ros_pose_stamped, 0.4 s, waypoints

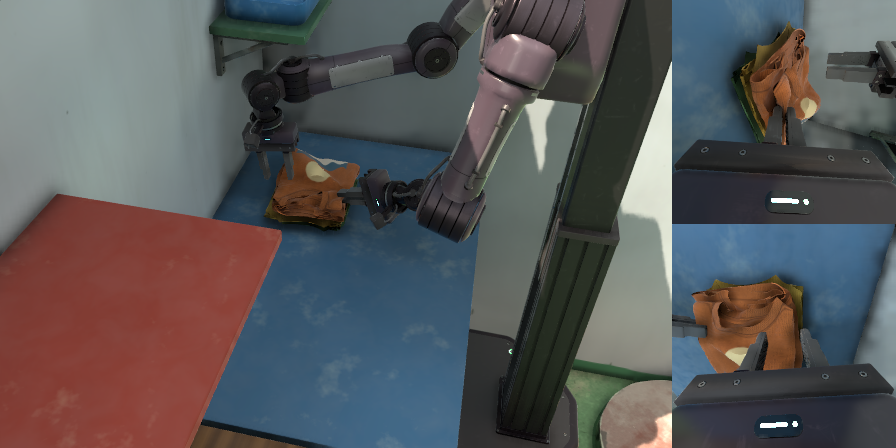R 538 -29 105, -14 -4 -99, 99 5 -14, 43. L 388 -35 67, 87 -31 -39, 37 -13 92, 5. Base. Camera 136 1156 987, 17 -75 -64, -97 -24 2
right_pose: {position: {x: 0.5381, y: -0.0289, z: 0.1052}, orientation: {x: -0.685, y: -0.725, z: 0.063, w: 0.034}}
right_gripper: {position: 0.0433}
left_pose: {position: {x: 0.3875, y: -0.0346, z: 0.0672}, orientation: {x: 0.680, y: 0.480, z: 0.316, w: 0.455}}
left_gripper: {position: 0.0047}
base: {forward: 0.0000, left: 0.0000, turn_left: 0.000}

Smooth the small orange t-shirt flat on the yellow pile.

right_pose: {position: {x: 0.5404, y: -0.0380, z: 0.0852}, orientation: {x: -0.684, y: -0.724, z: 0.069, w: 0.053}}
right_gripper: {position: 0.0400}
left_gripper: {position: 0.0067}
base: {forward: 0.0001, left: -0.0001, turn_left: 0.000}
